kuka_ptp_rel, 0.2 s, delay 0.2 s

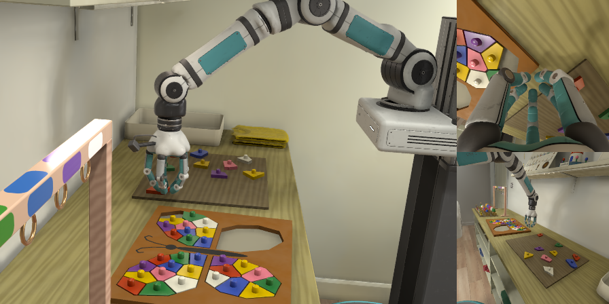R joints -21 58 70 0 53 123, 681 244 832, 0 1 -100, -21 -98 0, 22, tips 0 -19 146, 18 -6 147, 12 16 147, -11 15 147, -18 -6 147. Torso joints 677. Base. Camera 493 1521 1313, 3 -96 -28, -100 -5 7

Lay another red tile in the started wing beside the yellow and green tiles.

PTP_REL {A1 3.50, A2 0.66, A3 -0.80, A4 -0.01, A5 0.15, A6 0.91}
